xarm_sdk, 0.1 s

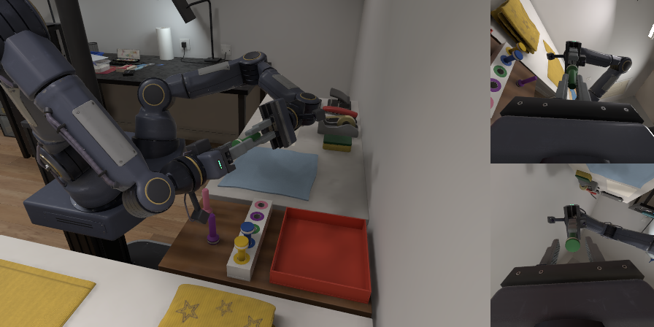R 450 -159 219, 42 91 0, -82 38 -42, 50. L 471 -109 218, -41 -91 0, -38 18 91, 15. Base. Camera 623 -733 529, -23 83 -51, 97 26 -1
right.set_servo_cartesian([449.8, -159.3, 219.0, -89.9, 65.2, -24.5])
right.set_gripper_position(388)
left.set_servo_cartesian([470.8, -109.3, 218.2, 89.8, -24.8, -24.3])
left.set_gripper_position(115)
base.move(0.0, 0.0, 0.0)

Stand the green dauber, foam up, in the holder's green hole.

right.set_servo_cartesian([451.8, -155.2, 219.2, -89.9, 65.2, -24.6])
left.set_servo_cartesian([470.5, -109.4, 218.3, 89.8, -24.8, -24.3])
left.set_gripper_position(1)
